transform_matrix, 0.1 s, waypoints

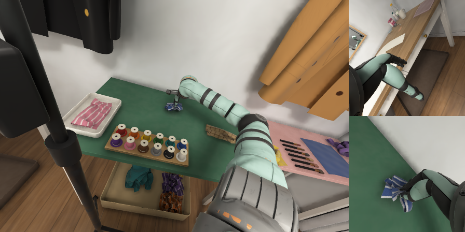R 483 -649 63, 1 -1 -100, 56 -83 1, 0, tips 12 30 105, 18 40 105, 5 40 105. L 666 220 168, 0 0 -100, -99 -16 0, 81, tips 13 10 103, 18 -89 104, 3 -89 105. Base. Head -55 30. Camera 213 -76 497, 31 -71 -63, -78 -57 26
right matrix: 0.828 0.561 0.011 0.483 0.561 -0.828 -0.005 -0.649 0.006 0.010 -1.000 0.063; gripper: 0.000; thumb: 0.012 0.030 0.105; index: 0.018 0.040 0.105; middle: 0.005 0.040 0.105
left matrix: 0.162 -0.987 -0.002 0.666 -0.987 -0.162 -0.002 0.220 0.002 0.002 -1.000 0.168; gripper: 0.081; thumb: 0.013 0.010 0.103; index: 0.018 -0.089 0.104; middle: 0.003 -0.089 0.105
base: 0.000 0.000 0.000
head: -0.961 0.522

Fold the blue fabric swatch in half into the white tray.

right matrix: 0.833 0.553 0.006 0.481 0.553 -0.833 0.002 -0.648 0.006 0.002 -1.000 0.102; thumb: 0.016 0.060 0.091; index: 0.016 0.023 0.095; middle: 0.004 0.032 0.100
left matrix: 0.174 -0.985 0.000 0.666 -0.985 -0.174 -0.003 0.220 0.003 0.001 -1.000 0.168
head: -0.955 0.523
